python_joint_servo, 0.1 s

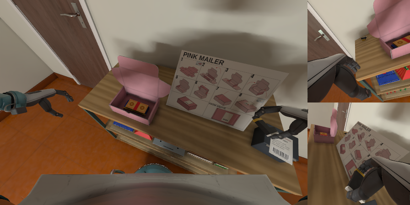R joints -18 41 54 121 87 -92 -13, 312 -433 908, -9 29 -95, 96 28 -1, 65, tips 16 7 124, 21 87 125, 4 88 125. L joints -23 66 31 119 75 -58 13, 416 412 881, -2 -21 -98, -100 9 0, 68, tips 15 -5 124, 21 -89 125, 4 -89 125. Torso joints 257. Base. Head 0 56. Camera 159 0 1299, 56 0 -83, 0 -100 0
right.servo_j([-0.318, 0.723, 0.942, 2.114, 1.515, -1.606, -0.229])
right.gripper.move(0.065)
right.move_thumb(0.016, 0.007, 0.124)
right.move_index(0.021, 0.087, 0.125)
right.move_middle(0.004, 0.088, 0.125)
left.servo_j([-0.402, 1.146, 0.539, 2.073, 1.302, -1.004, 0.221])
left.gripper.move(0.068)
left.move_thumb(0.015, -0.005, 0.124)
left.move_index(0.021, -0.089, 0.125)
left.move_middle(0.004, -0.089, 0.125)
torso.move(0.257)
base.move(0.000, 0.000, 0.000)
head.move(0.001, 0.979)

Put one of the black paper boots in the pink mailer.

right.servo_j([-0.291, 0.729, 0.825, 2.207, 1.561, -1.599, -0.179])
right.gripper.move(0.051)
right.move_thumb(0.016, 0.025, 0.123)
right.move_index(0.021, 0.078, 0.125)
right.move_middle(0.004, 0.081, 0.124)
left.servo_j([-0.402, 1.147, 0.538, 2.073, 1.302, -1.003, 0.221])
left.move_index(0.021, -0.088, 0.125)
left.move_middle(0.004, -0.088, 0.125)
head.move(0.002, 0.977)
